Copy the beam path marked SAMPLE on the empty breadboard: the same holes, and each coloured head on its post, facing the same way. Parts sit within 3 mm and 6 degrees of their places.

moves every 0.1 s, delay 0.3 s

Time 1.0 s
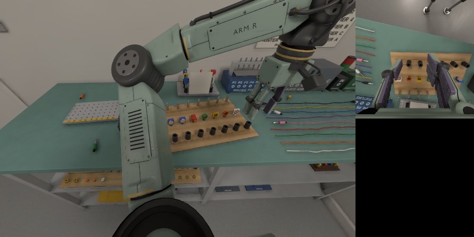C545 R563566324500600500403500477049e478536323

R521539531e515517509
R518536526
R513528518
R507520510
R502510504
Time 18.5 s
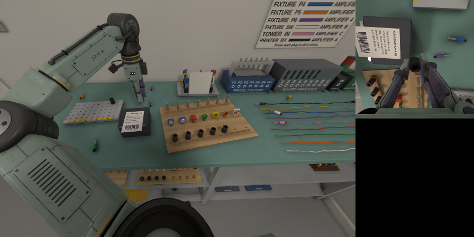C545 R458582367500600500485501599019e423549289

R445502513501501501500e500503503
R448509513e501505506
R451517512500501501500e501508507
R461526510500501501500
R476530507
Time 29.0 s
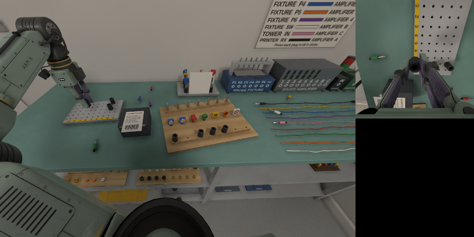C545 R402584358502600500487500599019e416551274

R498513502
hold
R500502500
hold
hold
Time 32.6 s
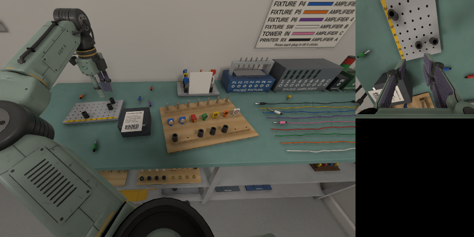C545 R422578374499600500516500599038e424548289

R549479520500512500500e530489527
R545481518500511500500e529490524
R539483516500509500500e528491521
R531486513500507500500
R521491509500505500500
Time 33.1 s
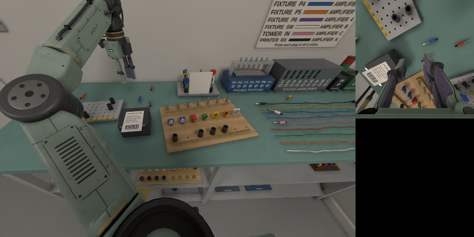C545 R448567384500600500537500593038e437542302

R510496504
R503499501501501500500
R501500500
R500500500
hold
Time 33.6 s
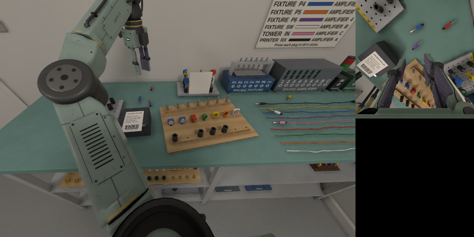C545 R462561390500600500547500588038e448539310

R503501499
R507502496500499500500
R516505491500496500500
R526508485500494500500
R536512479499492500500e488501490
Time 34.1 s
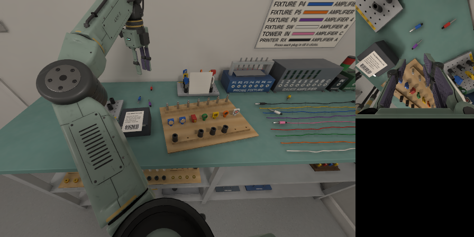C545 R463561390500600500547500588038e447539309

R544514474499490499500e490499490
R548515472500489499500e492499492
R549515472500489499500e495500496
R550516472499489499500e499499499
R551516471499489499500e503497501
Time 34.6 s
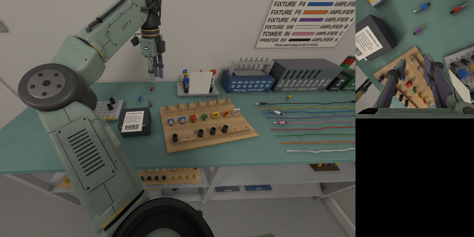C545 R479567380499600500535500594038e442539305

R550516471499489499500e506496502
R550515471500489499500e509495504
R549515472500489499500e510503511
R550515472499489499500e513508517
R550516472499489499500e517506518
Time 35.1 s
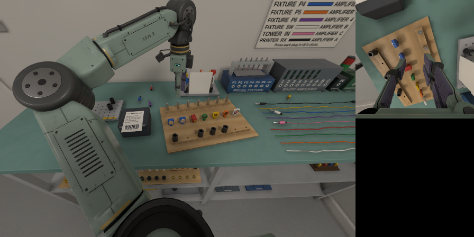C545 R505575365500600500516500599038e442538304

R551516471499489500500e520511522
R550517471500489500500e523509521
R550518472500489499500e526505519
R544519475500489499500e526510520
R539519478500490499500e525513520
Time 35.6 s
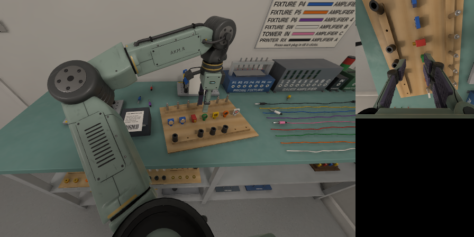C545 R531583350499600500497500600038e449540312

R529519484499493499500e519509514
R517516490499496500500
R507510496500497500500
R502504499
R500501500500500499500
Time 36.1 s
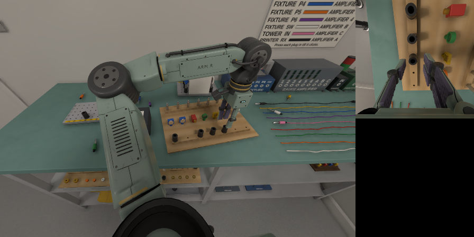C545 R550593339500600500481500598038e462545321

hold
hold
R500503500
R500508500
R499514500
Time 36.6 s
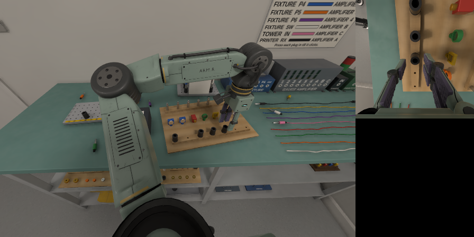C545 R551595339500600500479500598038e463545322

R499518500
R500516501
R501512500
R500505500
hold
